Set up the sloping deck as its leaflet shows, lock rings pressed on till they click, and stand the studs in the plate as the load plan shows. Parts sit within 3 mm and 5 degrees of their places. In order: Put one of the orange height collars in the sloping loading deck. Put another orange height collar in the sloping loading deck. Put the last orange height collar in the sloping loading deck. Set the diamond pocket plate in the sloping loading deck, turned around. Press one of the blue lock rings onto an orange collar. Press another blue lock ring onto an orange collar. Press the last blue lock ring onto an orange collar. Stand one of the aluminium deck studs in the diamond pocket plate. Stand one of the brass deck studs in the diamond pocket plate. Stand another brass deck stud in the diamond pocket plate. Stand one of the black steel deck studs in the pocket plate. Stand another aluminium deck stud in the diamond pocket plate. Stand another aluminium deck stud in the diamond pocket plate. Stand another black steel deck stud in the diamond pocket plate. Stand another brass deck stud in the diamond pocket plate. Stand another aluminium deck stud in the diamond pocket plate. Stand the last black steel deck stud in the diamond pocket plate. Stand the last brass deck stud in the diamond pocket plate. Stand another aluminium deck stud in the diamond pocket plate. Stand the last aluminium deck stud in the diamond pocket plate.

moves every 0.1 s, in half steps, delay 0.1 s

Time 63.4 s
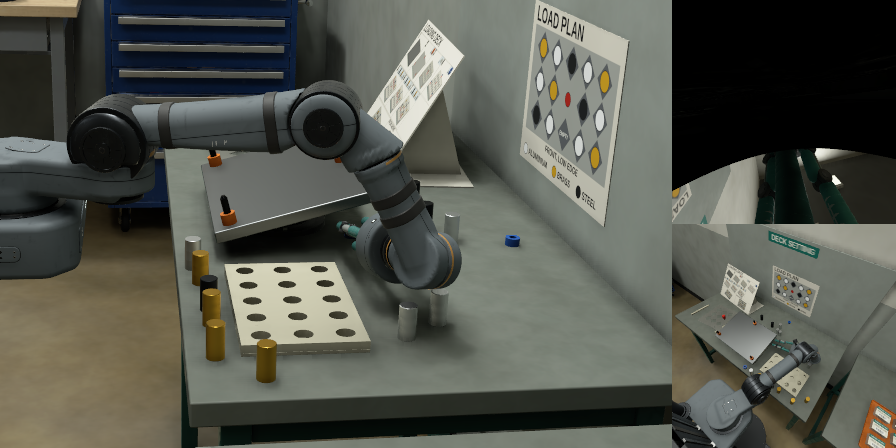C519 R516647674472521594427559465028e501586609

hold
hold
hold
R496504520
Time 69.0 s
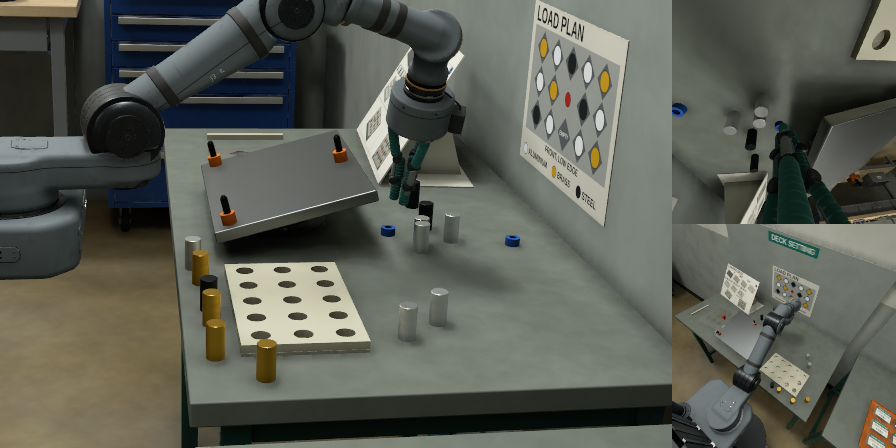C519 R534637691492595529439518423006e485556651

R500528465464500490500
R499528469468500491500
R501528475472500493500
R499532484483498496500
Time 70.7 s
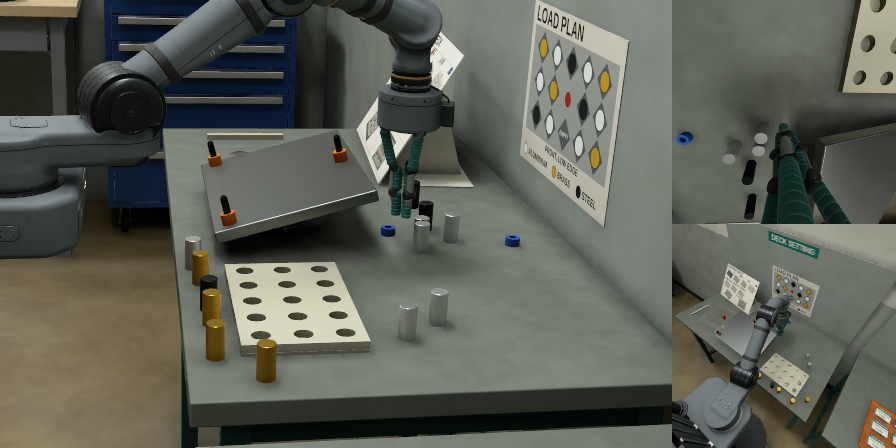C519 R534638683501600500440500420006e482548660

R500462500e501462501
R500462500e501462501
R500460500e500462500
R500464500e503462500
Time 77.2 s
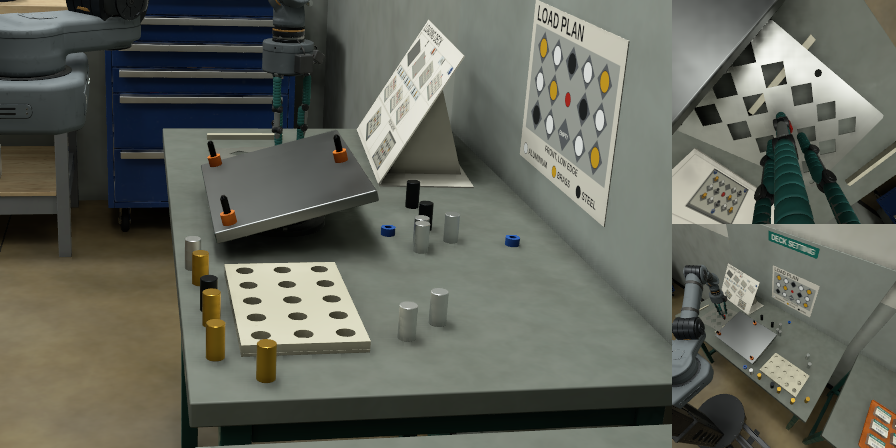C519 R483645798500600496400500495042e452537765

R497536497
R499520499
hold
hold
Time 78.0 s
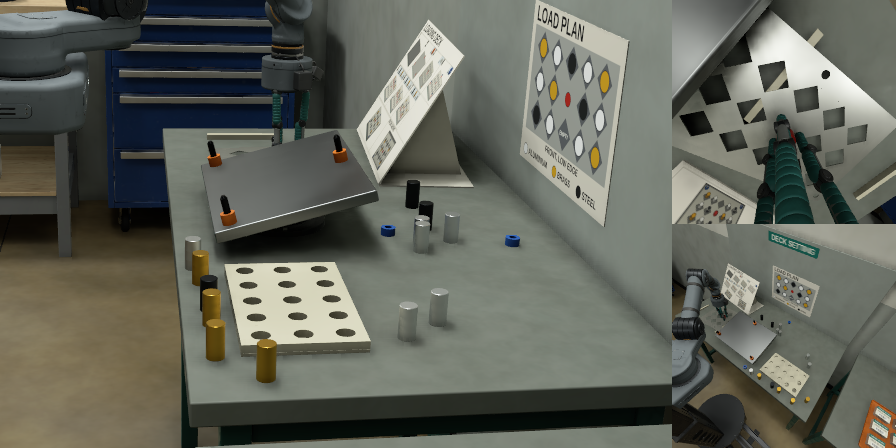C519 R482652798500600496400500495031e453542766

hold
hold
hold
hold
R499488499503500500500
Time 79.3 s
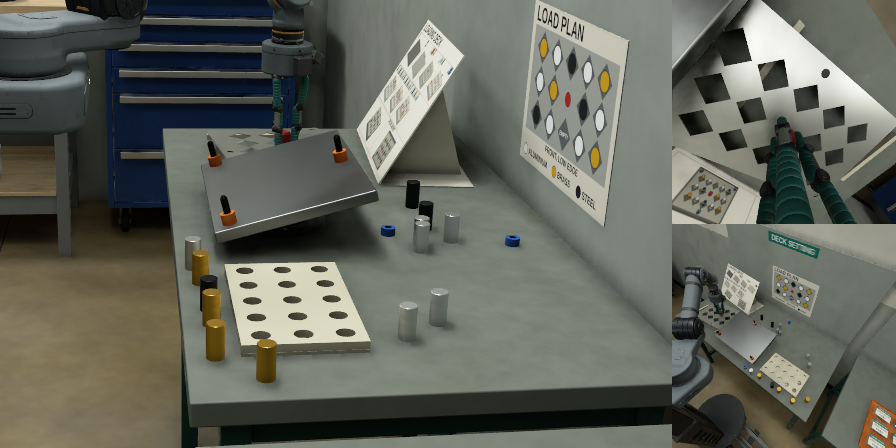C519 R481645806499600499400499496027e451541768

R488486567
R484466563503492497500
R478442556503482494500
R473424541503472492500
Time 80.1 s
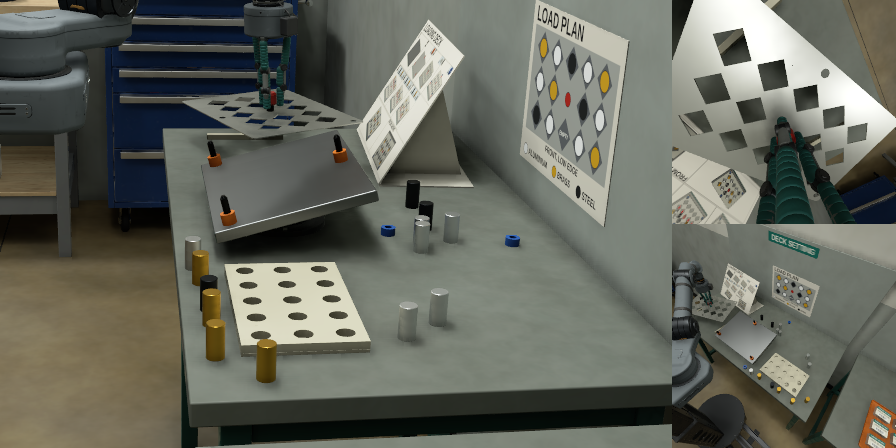C519 R472629826505600501405505469027e440542776

R490450480499464496500
R493454471499462496500
R493458466496462496500
R496462457496464496500
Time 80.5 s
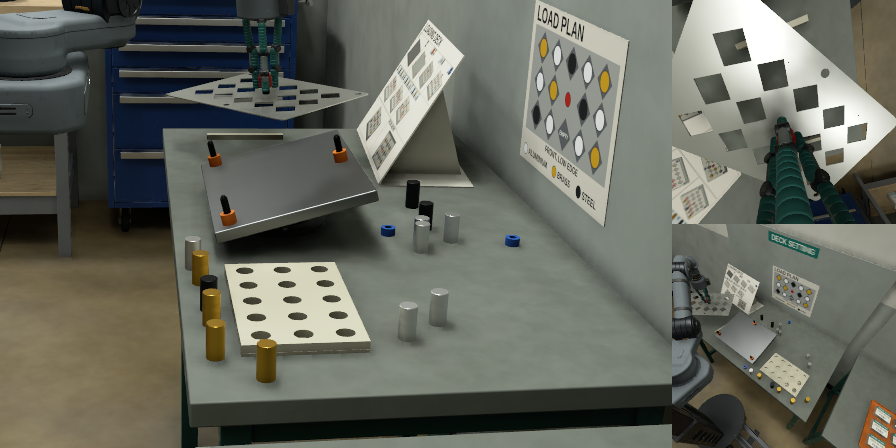C519 R470620823508600502418508443027e437531771

R498466453496464496500
R501468448495464494500
R501470442495464494500
R501472439495464494500
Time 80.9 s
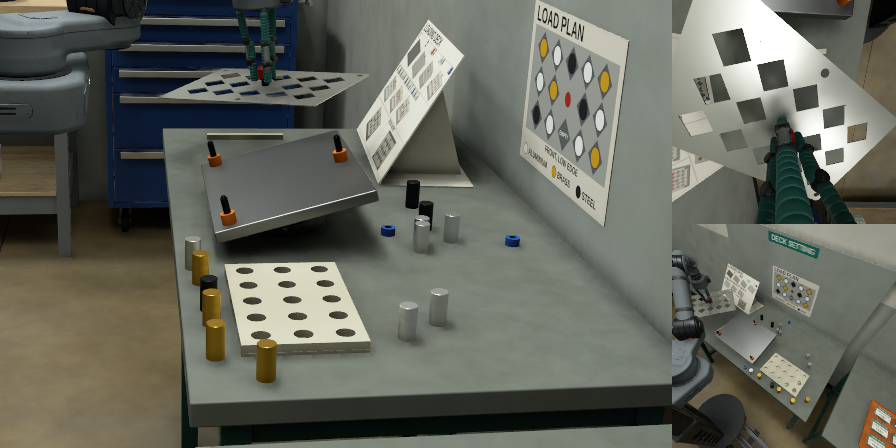C519 R470614813512599502437509423027e436520763

R501474436493464495500
R503476432493464495500
R505480431493464495500
R505480428493464495500
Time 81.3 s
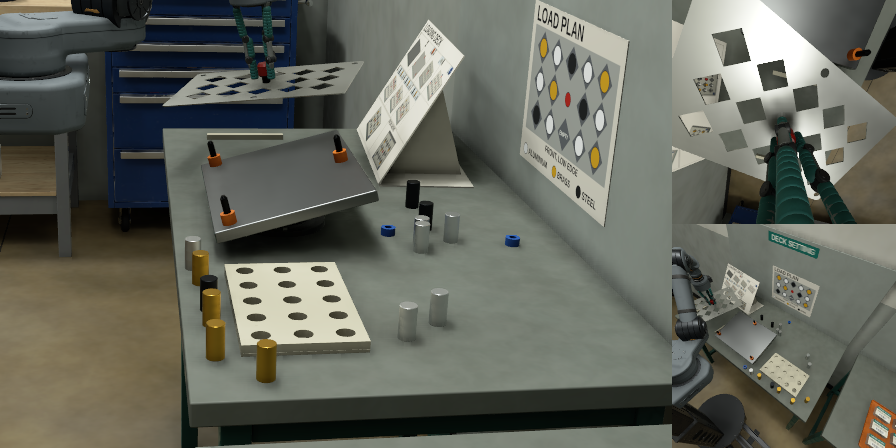C519 R471610800516599503462509408027e435511752

R503482427493464495500
R505482425492464494500
R503484424492464494500
R503486424492464494500
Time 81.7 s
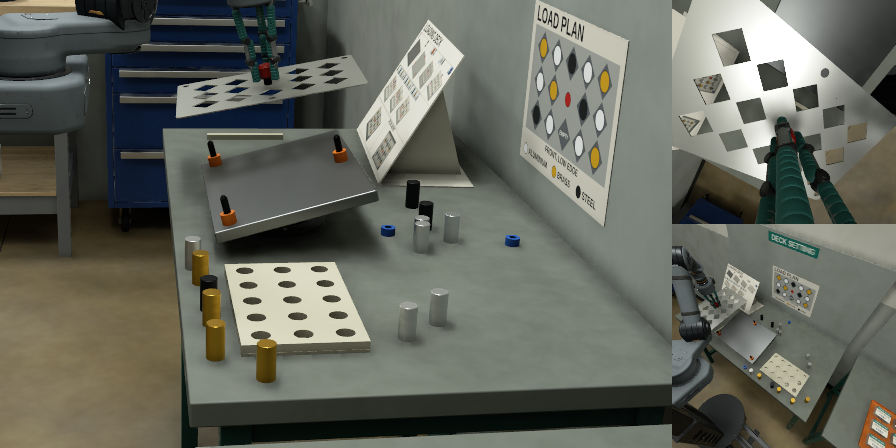C519 R472608784520598504490506401027e433504739

R505488422492466494500
R505488422490466495500
R503490424490464495500
R502492425490464495500
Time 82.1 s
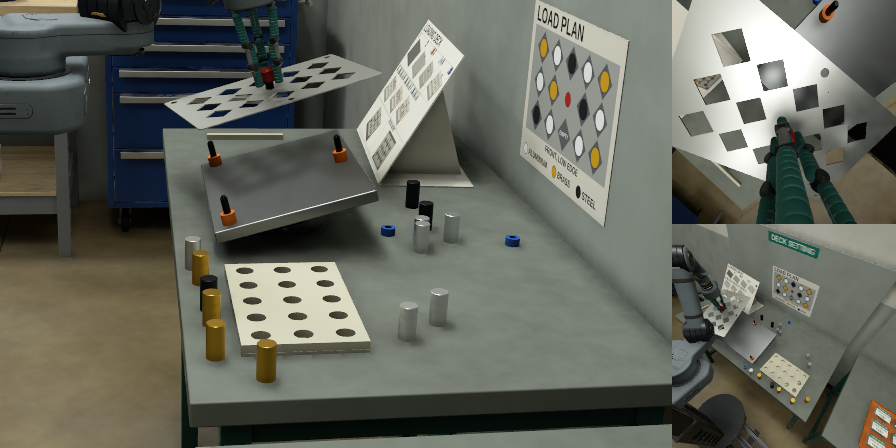C519 R474606768523597504518500402027e432499726

R503492427490466495500
R503494427489466497500
R503496429489464497500
R502498431489464499500
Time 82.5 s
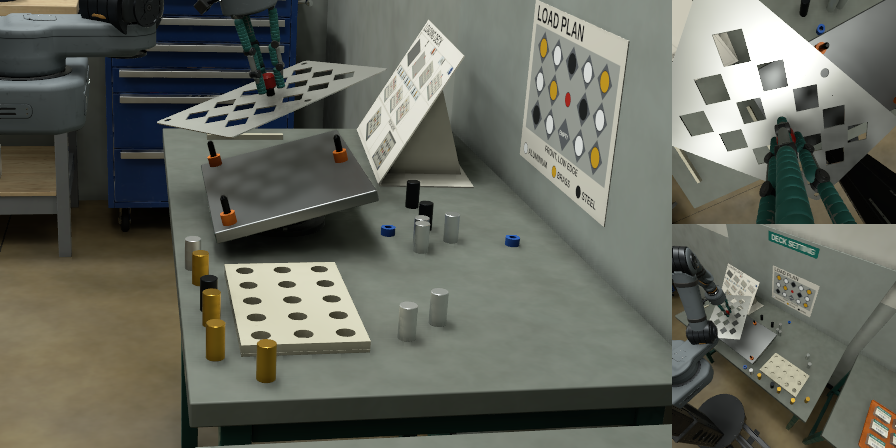C519 R475606752525597505544493411027e431496714

R502498434489466499500
R501500439490466498500
R501502442490464498500
R500502446490464498500
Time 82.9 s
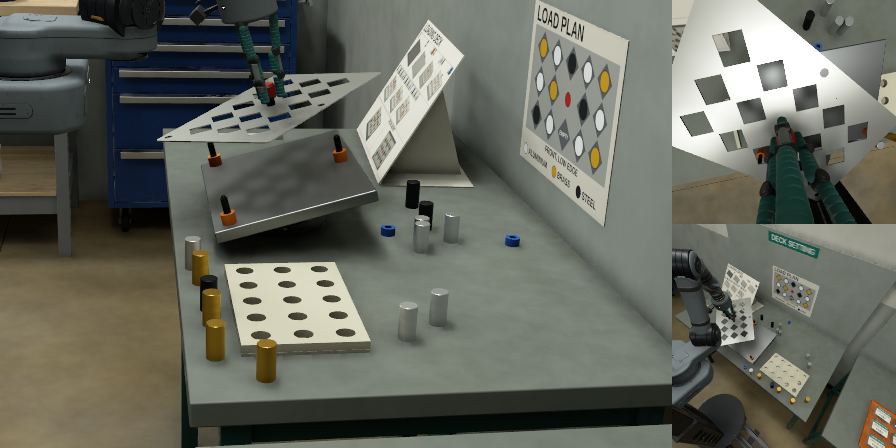C519 R475608738525597504567486427027e430495704

R499502449490464498500e505504458
R501504453489464497500e508506458
R499504457490464498500e507508466
R500504465492464500500e504504469
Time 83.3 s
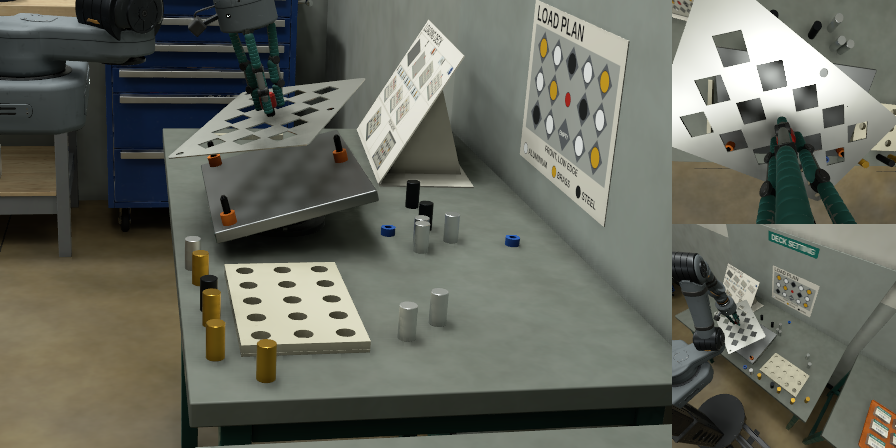C519 R476610727526597503584479450027e431495696

R500504473492464500500e504508472
R500504479492464497500e501508480
R499504482492466497500e501508486
R501504489493472498500e505506493
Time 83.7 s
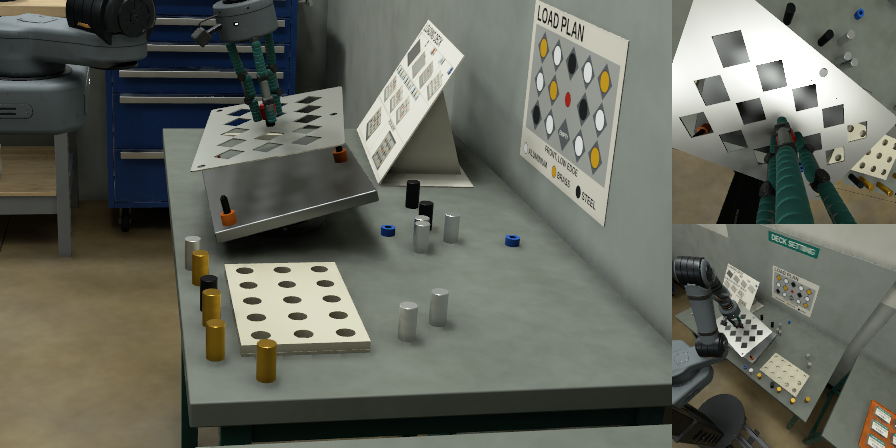C519 R476612721525597504594476477027e432496691

R500508494496482498500e507508502
R499504499499492499500e503508500
R499496499
hold
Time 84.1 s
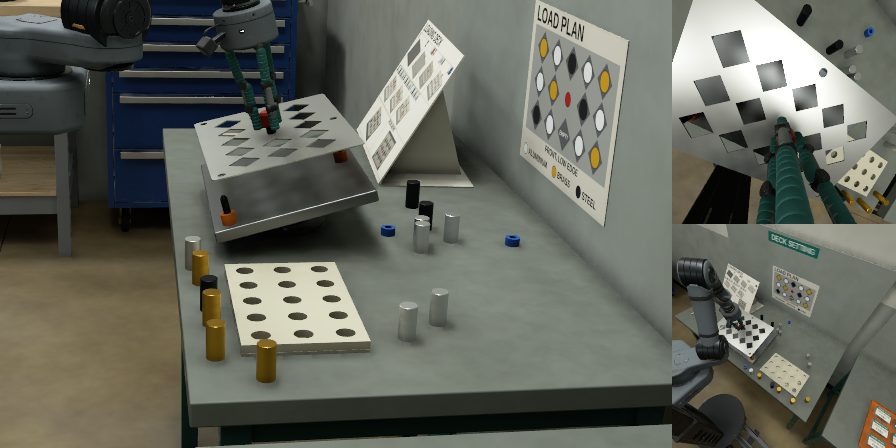C519 R477615719525597504597475492027e434497690

R499492501501500499500
hold
hold
hold
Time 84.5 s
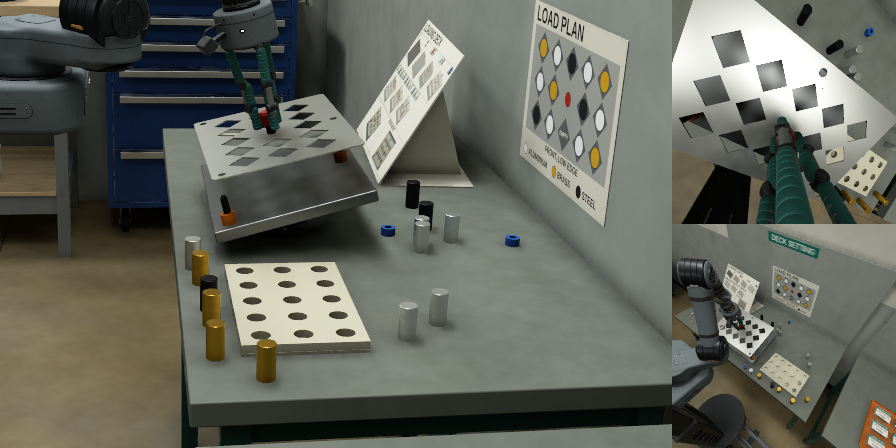C519 R477615719525597504597475492027e434497690

hold
hold
R501506499502500496500
R504518499502502496500
R503522497502504496500
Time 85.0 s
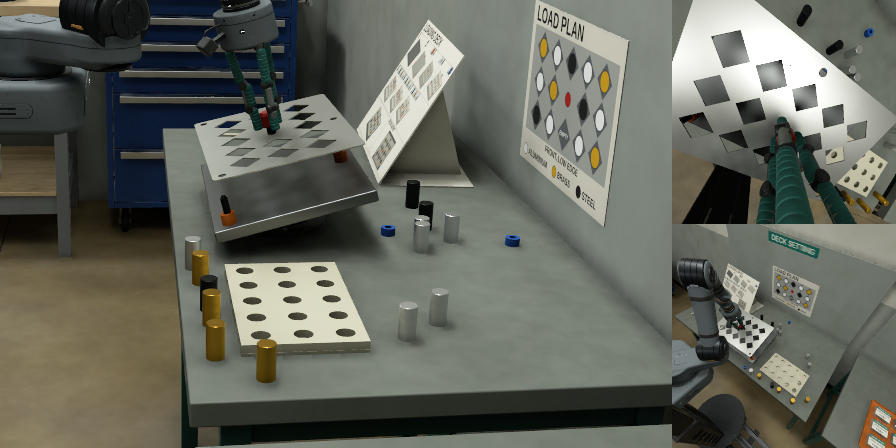C519 R477616719526596504596474492027e434498690

R501518499
R500514500
R500512500
R503512500
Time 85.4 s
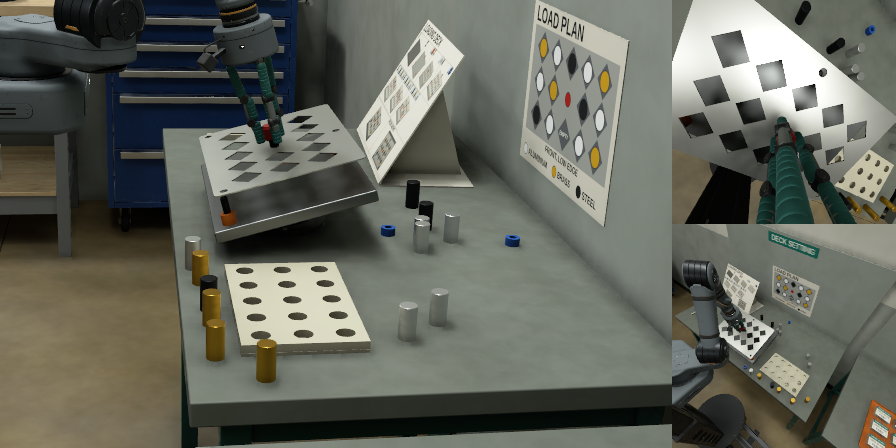C519 R478621719528596504596473490027e437501693

R503514500
R503518500
R506520500
R504518499
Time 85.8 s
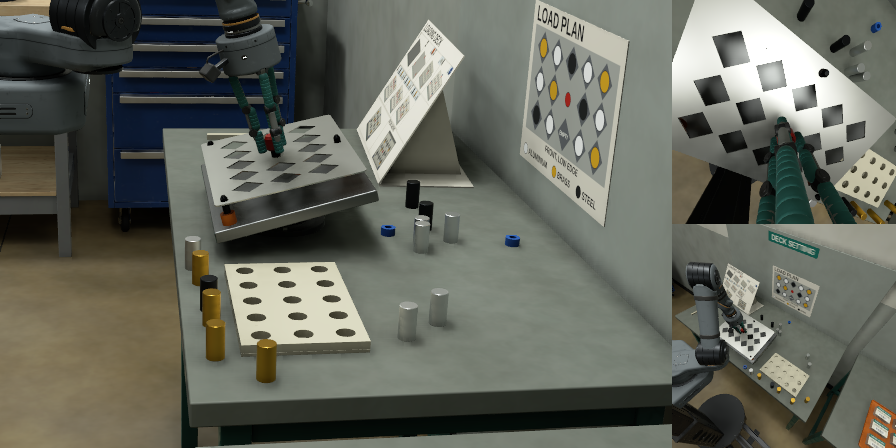C519 R480626720528596504596473490027e439504695

R503512500
R500504500
hold
hold
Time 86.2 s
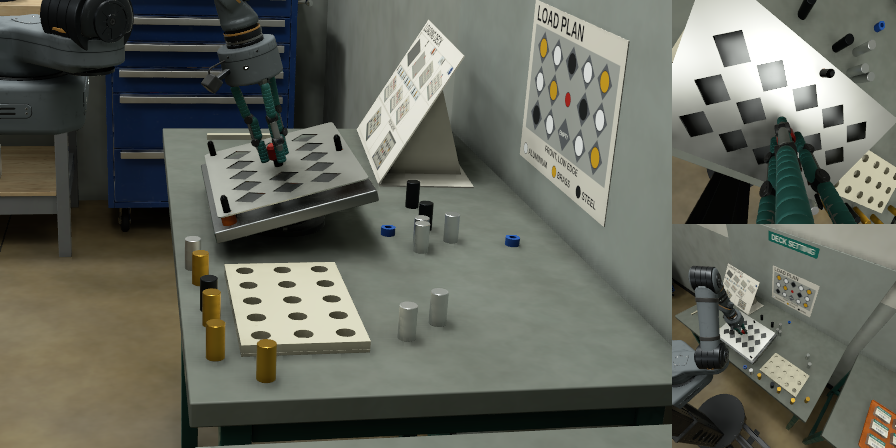C519 R480629720529596504595472490027e441507696

R500494500
hold
hold
hold
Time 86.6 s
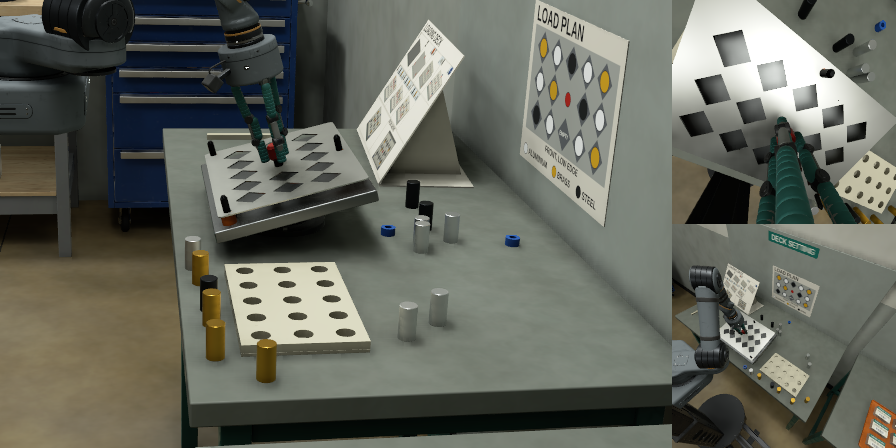C519 R481629720528596504596472490027e441507696

R500500500500500500514
R500500500500500500511
hold
hold
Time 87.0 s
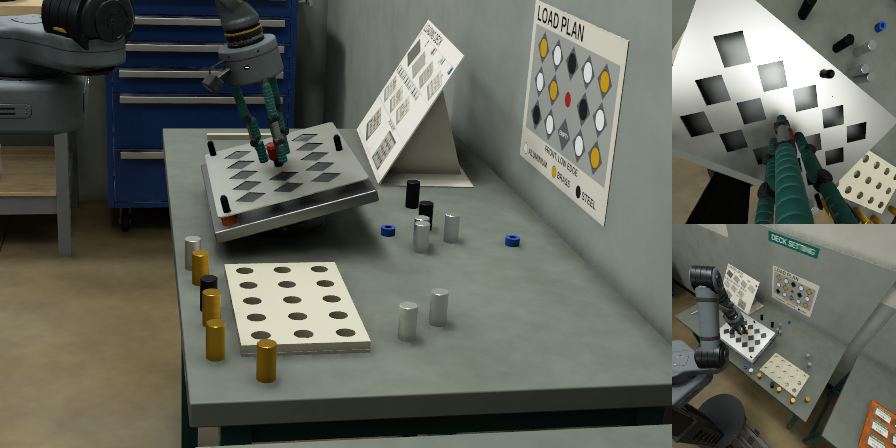C519 R481629720528596504596472490037e441507696

hold
hold
R492472497
R486440494500502500500
R499424493500506503500e470452468
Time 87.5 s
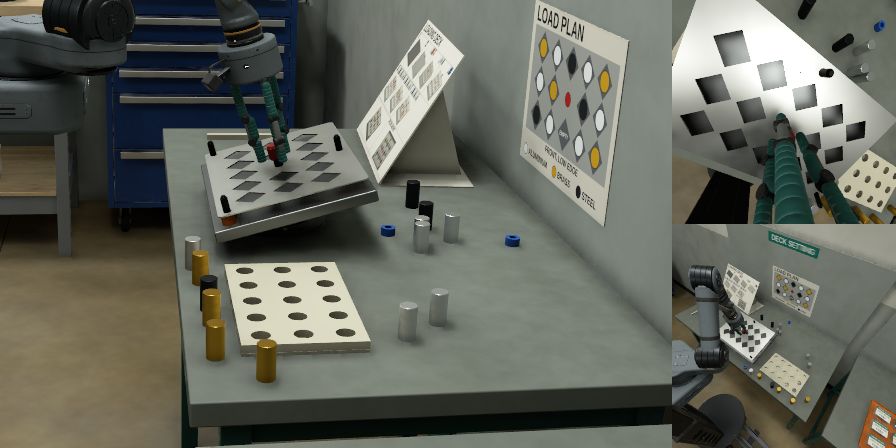C519 R480627719528596504596472490038e440505695

R517426489500510506500
R552448488501518510500
R584470485501526516500
R603484485501530518500
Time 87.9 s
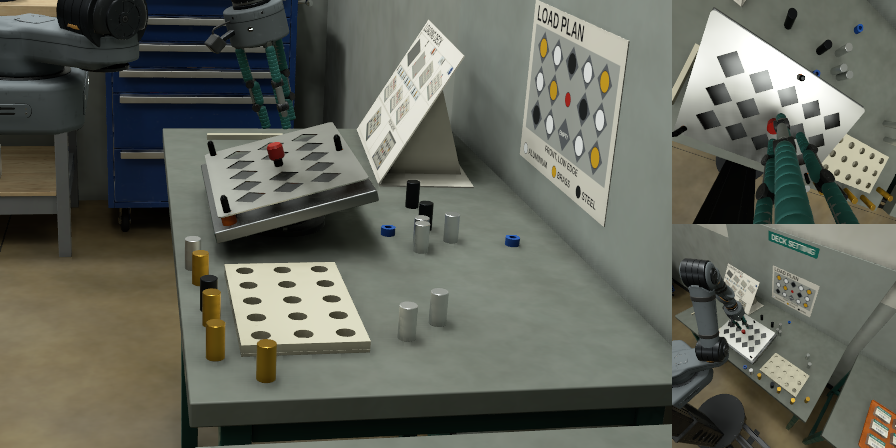C519 R483612717525597503595476482038e436498689

R605486485501532516500
R601484483501532513500
R601482483501530513500
R601484483501530513500
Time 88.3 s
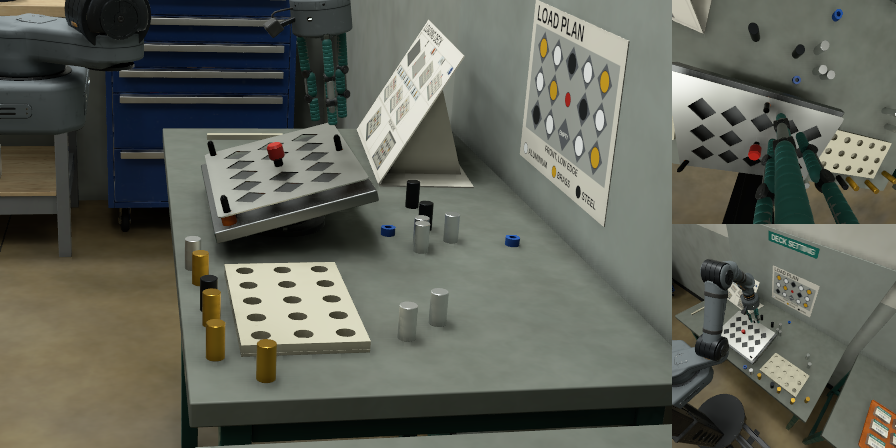C519 R505608714512599500591489461038e453505692

R600486485502530511500
R586492487500526508500
R566500489500520506500
R536516495500510503500
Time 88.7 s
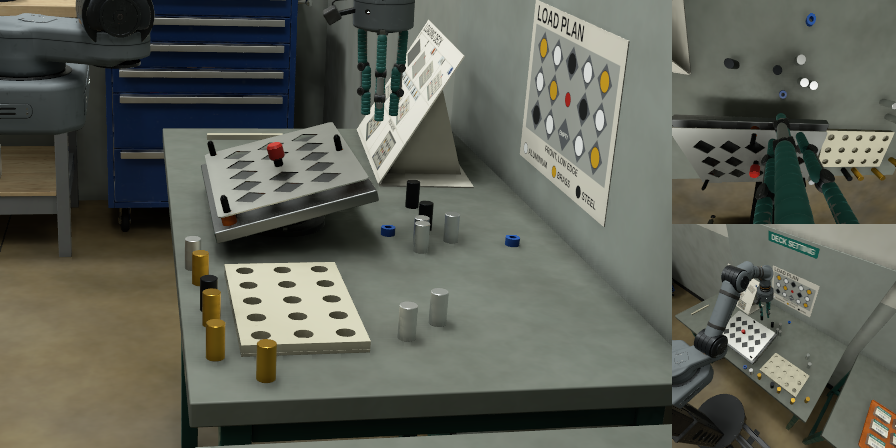C519 R525605711501600500582500442038e471517695

R513526496
R501520499
hold
hold
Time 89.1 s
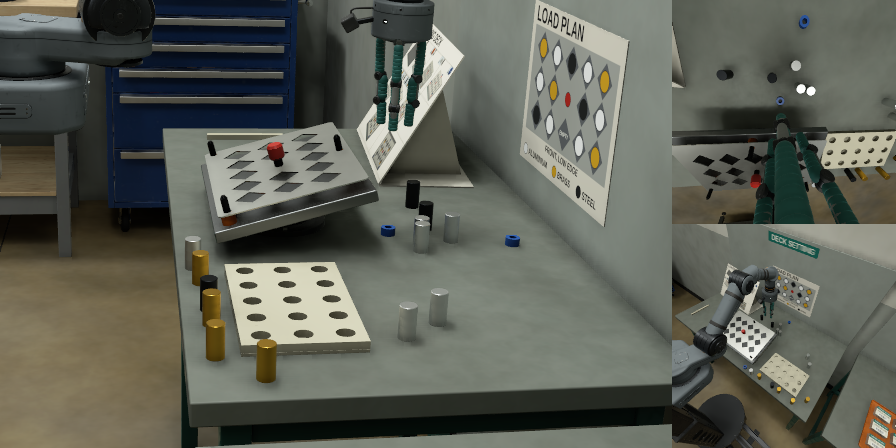C519 R530609710499600501579501439038e476522696

R501500501
hold
R500508500e499508499
R500520500e497520497
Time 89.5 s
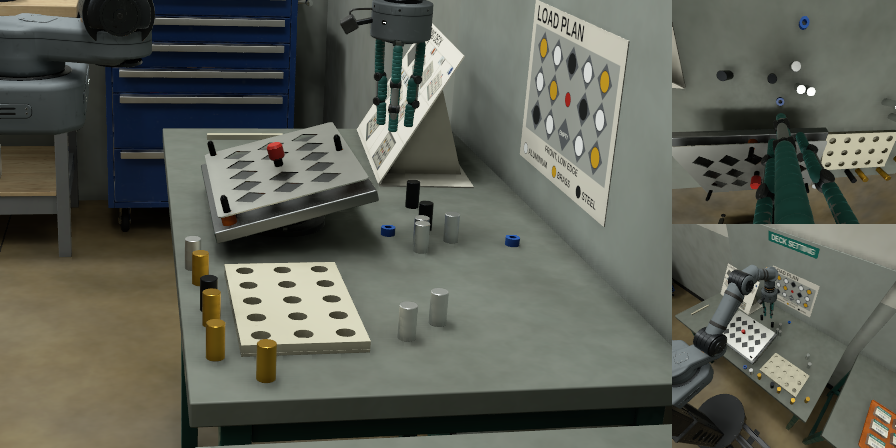C519 R530609711500600500579501439038e476522696

R500534500e499534499
R500544500e500542500
R500554500e500548500
R500552500e500548500
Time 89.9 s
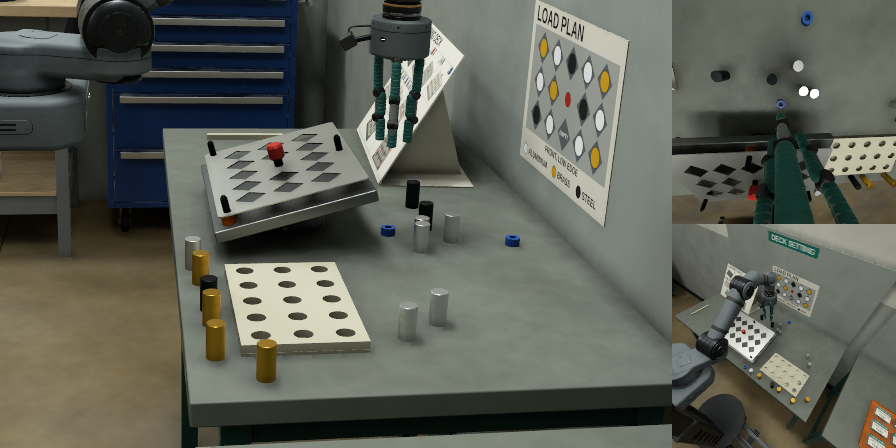C519 R530618710500600500579500439038e476529696

R500548500e500546500
R500544500e499542499
R500542500e499540499
R500540500e499540499
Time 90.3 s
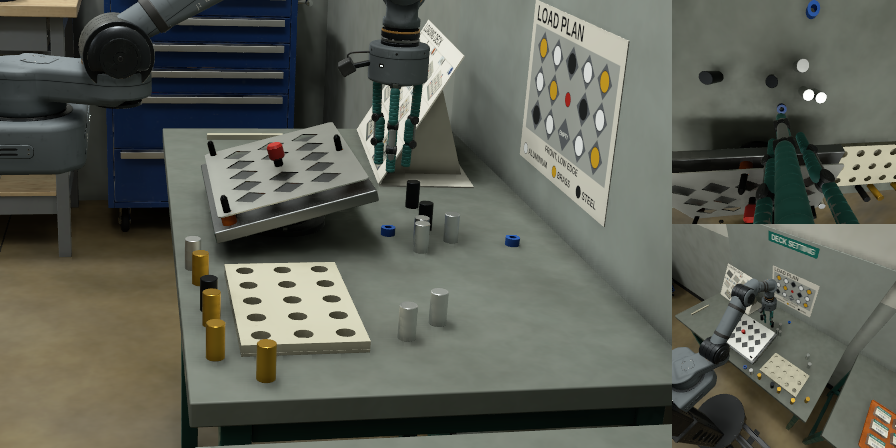C519 R530628710500600500579500439038e476539696

R500538500e497538500
R500538500e499540501
R500540500e500542500
R500542500e499542499
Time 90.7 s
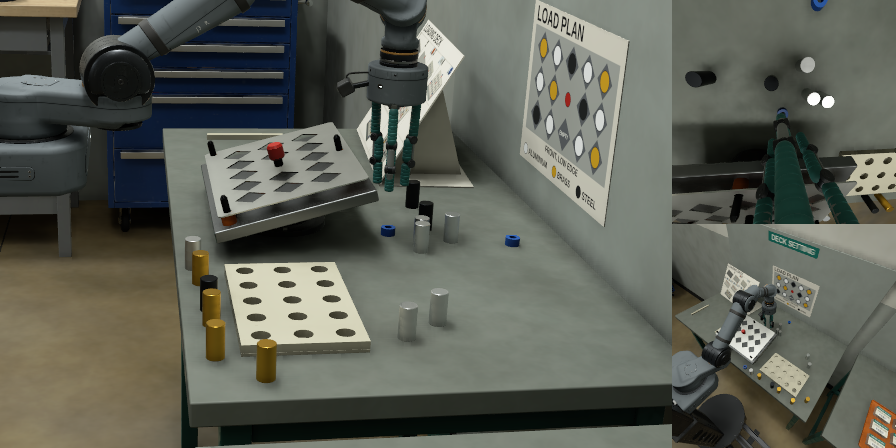C519 R530637710500600500579501439038e476547696

R500534500e497538500
R500522500e497530500
Re497514500
hold
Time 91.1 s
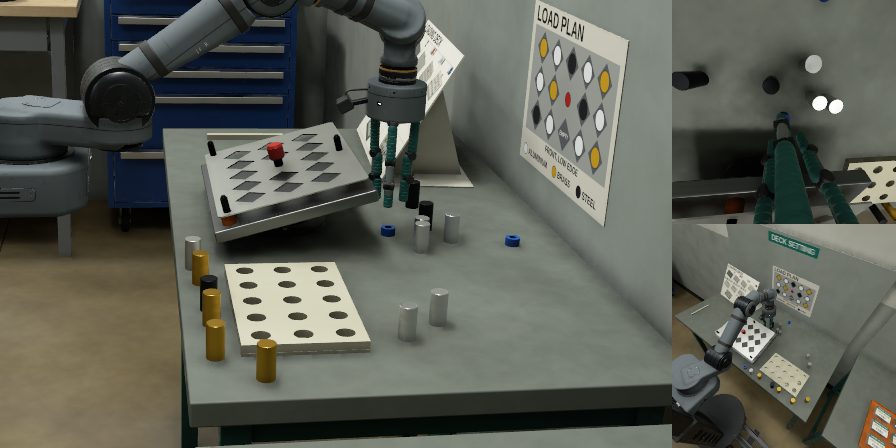C519 R530643711500600500579501439038e475555695

hold
hold
hold
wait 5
R501526499
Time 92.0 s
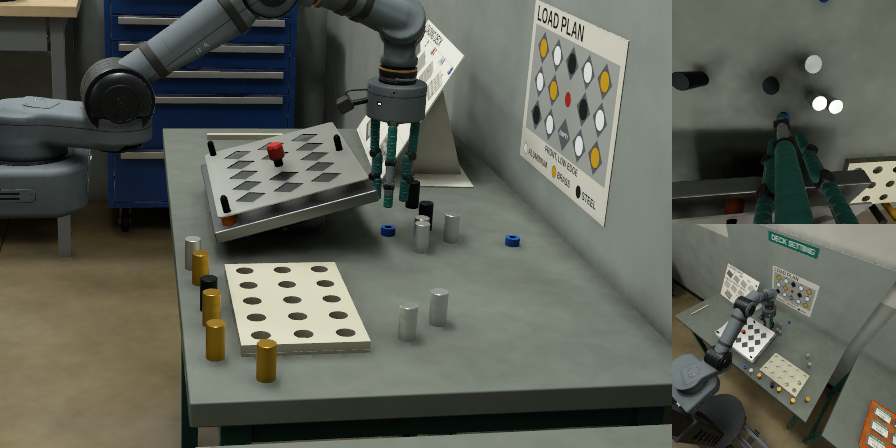C519 R530643710500600500579500439038e475556696

R502548496499500499500
R500554497
R500544500
R500536500
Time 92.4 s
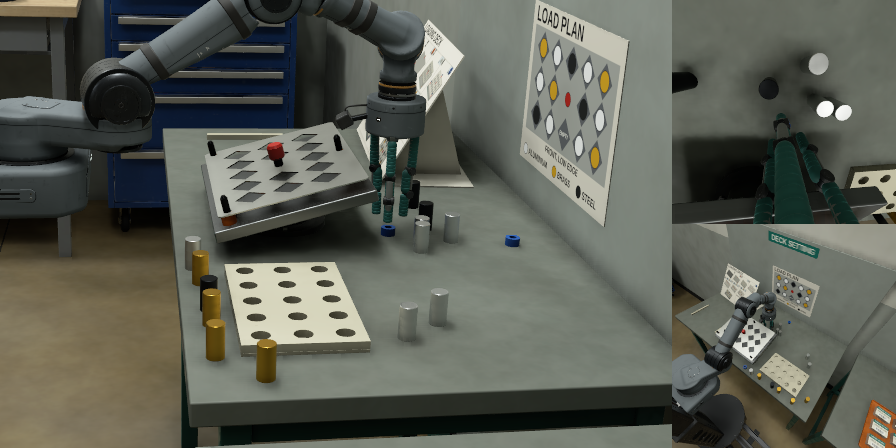C519 R530650710500600500579500439038e477558696

R500528500
R500516500
hold
R500500500
